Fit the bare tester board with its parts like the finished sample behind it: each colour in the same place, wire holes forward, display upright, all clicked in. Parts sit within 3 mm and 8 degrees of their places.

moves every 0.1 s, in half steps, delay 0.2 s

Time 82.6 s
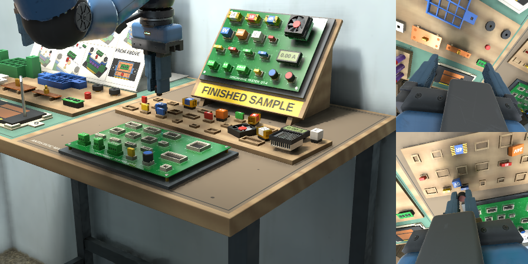C519 R480582545499600500575501434016e447535476 L416567594505600507590498456094e365535531

R509502398
R508502400499498502500
R508502400
R511502400498498499500
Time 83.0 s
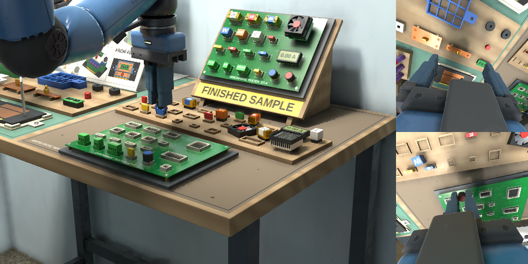C519 R482582526499600500576501435016e442540459 L416567594505600507590498456094e365535531

R511500400498498499500
R509500401
R509502401498498499500
R509504401
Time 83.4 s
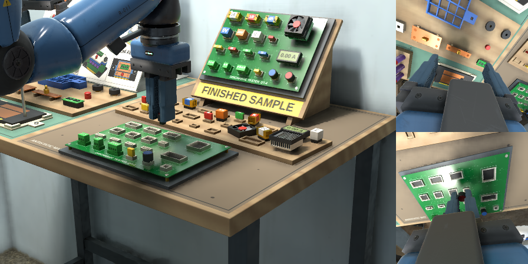C519 R484582503499600501577501436016e433541445 L416567594505600507590498456094e365535531

R509512408
R508520418497498500500
R506524440
R504522464
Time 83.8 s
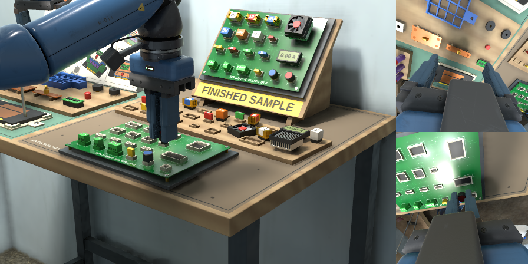C519 R486585483499600500577501437016e422540437 L416566594505600507590498456094e365535531

R503512484
R501504496500500500500
R500500500
hold
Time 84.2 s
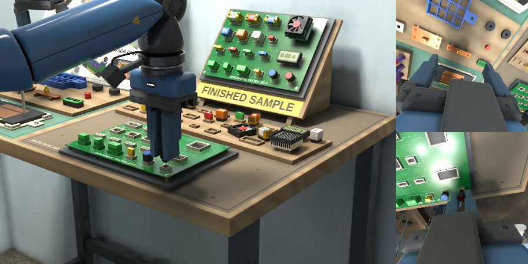C519 R486588478499600500578500437016e420540436 L416567594505600507590498456094e365535531

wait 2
R500506500
R500512500
R500516500
R500518500
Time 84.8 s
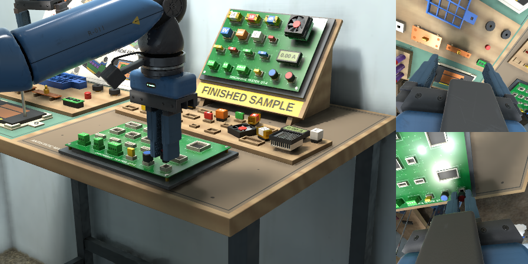C519 R486589478499600500578500437016e419540436 L416567594505600507590498456094e365535531

R500512500
R500506500
hold
hold
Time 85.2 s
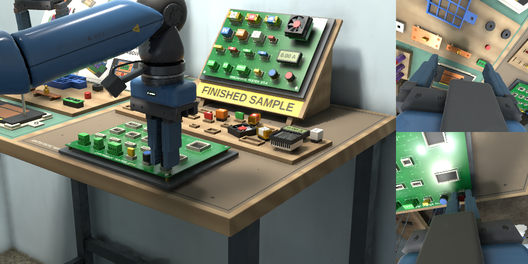C519 R486591478500600500578500437016e419540436 L416566594506600507590498456094e365535531

R500502500
R500498500
hold
hold
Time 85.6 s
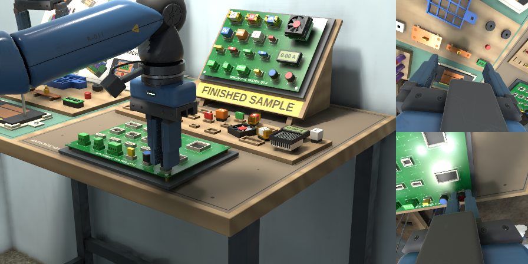C519 R486591478500600500578500437016e419540436 L416567594505600507590498456094e365535531

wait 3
R500498500500500500515
R500498500500500500508
hold
hold
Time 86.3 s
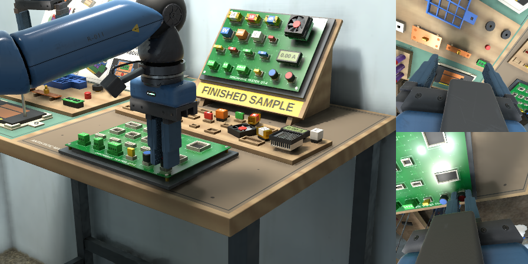C519 R486591478500600500578500437023e419540436 L416567594505600507590498456094e365535531

hold
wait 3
R500482500
R502468501500498500497
R511478509500490500500
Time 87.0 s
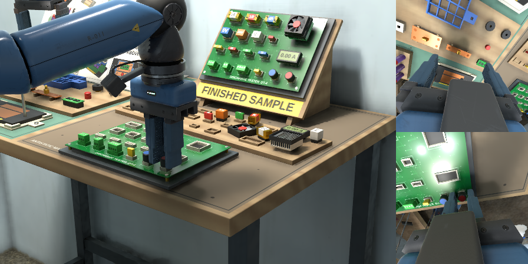C519 R486589478499600500578500437024e419540436 L416567594505600507590498456094e365535531

R523494522500480500500
R542500540500468500500
R557500553500454500500
R565498562500446500500
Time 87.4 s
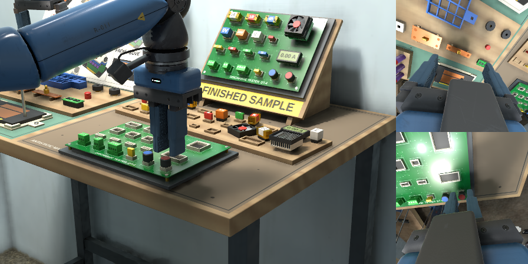C519 R491586483500600500586500449021e426541440 L416566594506600507590498456094e365535531

R570498566500444500500
R570498566500444500500
R568498565500444500500
R568498565501444498500
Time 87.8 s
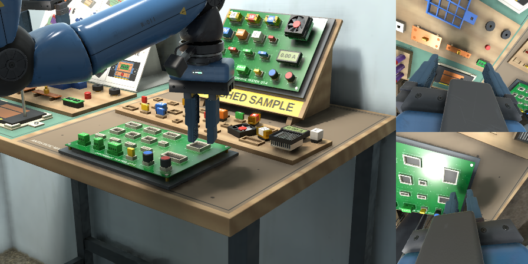C519 R507586498499600499599501490021e443540452 L416567594505600507590498456094e365535531

R568498565501444498500
R564498561500448500500
R556500552500454500500
R542502537501466498500
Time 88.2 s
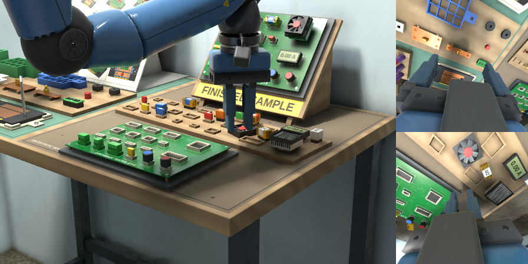C519 R520586510500600499596501528021e459536465 L416567594505600507590498456094e365535531

R525504523501480498500
R509502510501490498500
R502498501
hold
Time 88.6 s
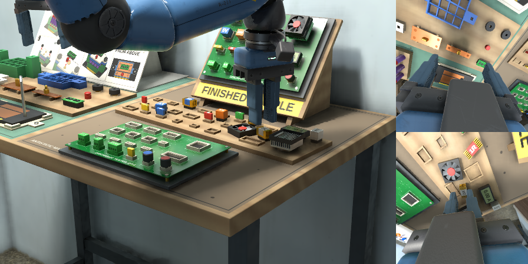C519 R528587518500600499587501549021e465532470 L416567594505600507590498456094e365535531

hold
R501516498
R501530498500502500500
R500528497
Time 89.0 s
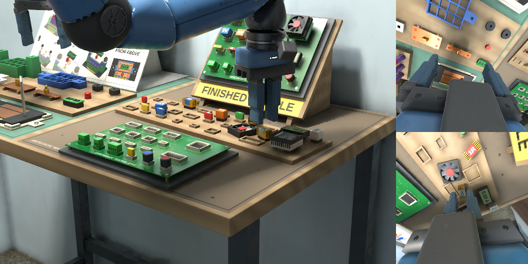C519 R528588518500600499587500549021e465532469 L416567594505600507590498456094e365535531

R500518500
R498508499
hold
R500500500
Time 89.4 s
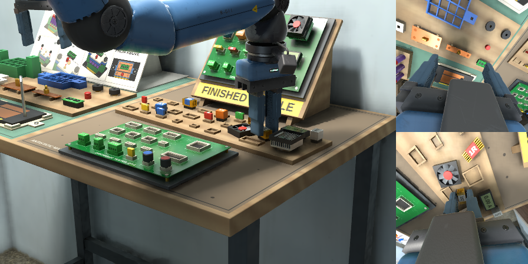C519 R529593518500600499588500548021e465532469 L416567594505600507590498456094e365535531

R500500500500500500479
hold
hold
hold
hold
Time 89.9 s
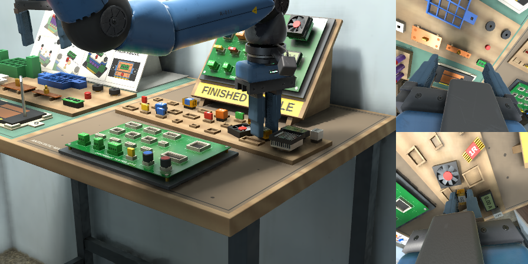C519 R529593518500600499588500548014e465532469 L416567594505600507590498456094e365535531

hold
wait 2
R500480500
R497464500500502500500
R490470502500514500500
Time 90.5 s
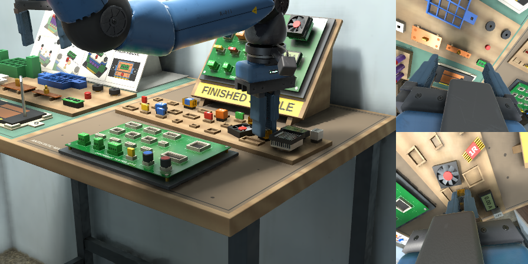C519 R529590518500600499588500548013e465532469 L416567594505600507590498456094e365535531

R478484505500528500500
R461494509500548500500
R447498511500568500500
R440500513502580501500
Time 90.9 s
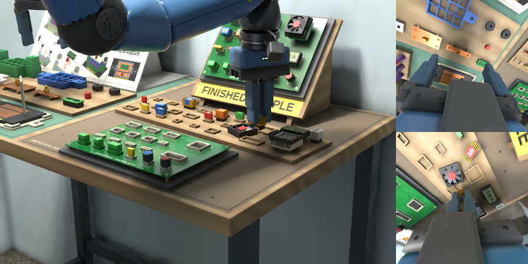C519 R524587519500600499596500527013e462534468 L416567594505600507590498456094e365535531

R437500513502584501500
R436500514500584500500
R436500514500584500500
R436500514502586501500
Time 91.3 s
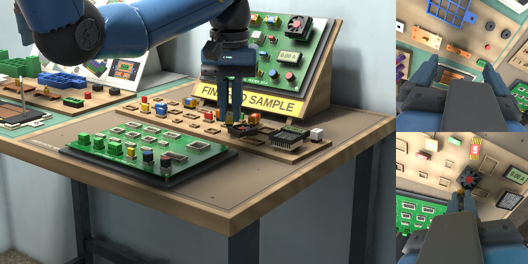C519 R508587522500600499591499458013e454537466 L416567594505600507590498456094e365535531

R436500514502586501500
R434500513500586503500
R434500513500586503500
R436498514500586500500
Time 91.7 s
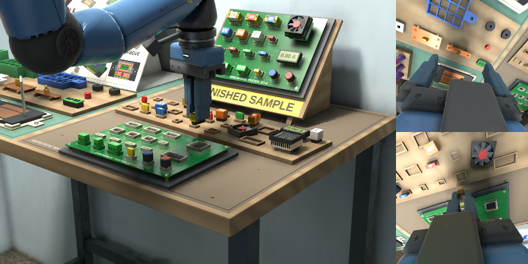C519 R495587525500600500553500415013e447539463 L416567594505600507590498456094e365535531

R436500514500584500500
R436500514502584501500
R436500514502584501500
R442500514500580500500
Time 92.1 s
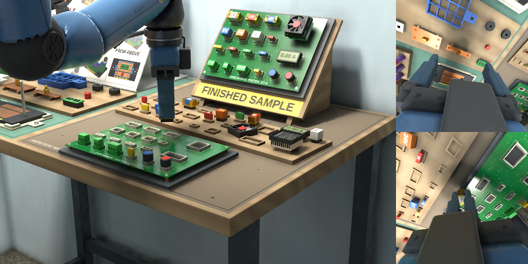C519 R481587528500600500490500400013e442540460 L416567594505600507590498456094e365535531

R449500512500570500500
R462502508502552501500
R478502505502532501500
R490500502500514500500
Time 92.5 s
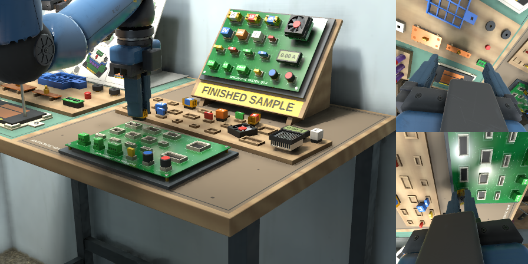C519 R469587531500600500440500420013e439540458 L416567594505600507590498456094e365535531

R497500500500504500500
hold
hold
R501506498
R501512498
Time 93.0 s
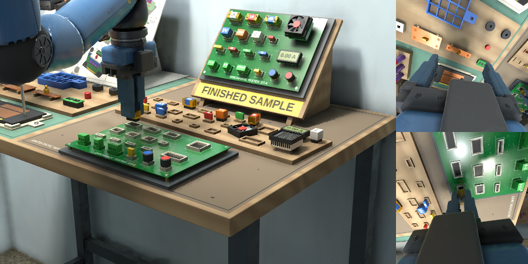C519 R468587531500600500437500423013e439540458 L416567594505600507590498456094e365535531

R500518500
R500518500
R500512500
hold
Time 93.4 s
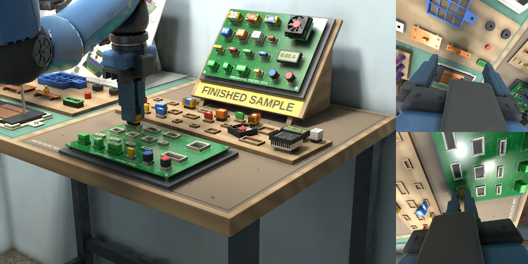C519 R469591531500600500437500423013e439540457 L416567594505600507590498456094e365535531

hold
hold
R500502500
R500498500
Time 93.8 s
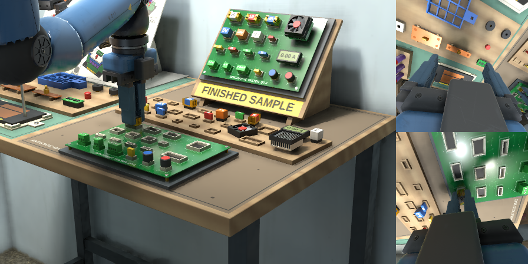C519 R469591531500600501437500423013e439540457 L416566594505600507590498456094e365535531

hold
hold
hold
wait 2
R500498500500500500514
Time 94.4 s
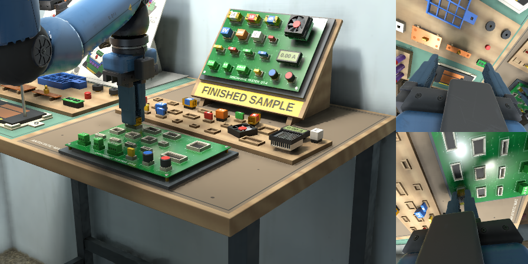C519 R469591531500600501437500422013e439540457 L416567594505600507590498456094e365535531

R500498500500500500508
hold
hold
hold
hold
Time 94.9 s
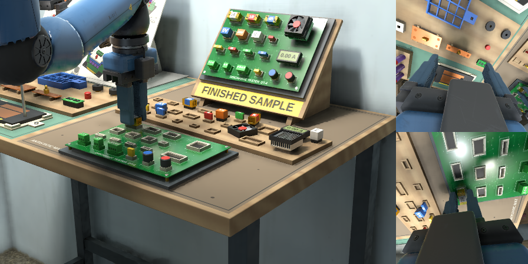C519 R469591531500600501437500422021e439540457 L416567594505600507590498456094e365535531

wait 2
R500482500
R500468503500500500492
R502476517
R503494537500502500500
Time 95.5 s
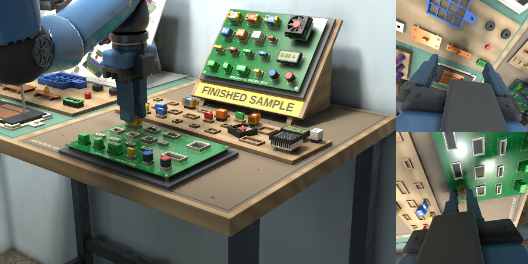C519 R469587532500600501437500422021e439540458 L416567594505600507590498456094e365535531

R506500565500504500500
R508500587500504500500
R509498593500504500500
R509500586500506500500
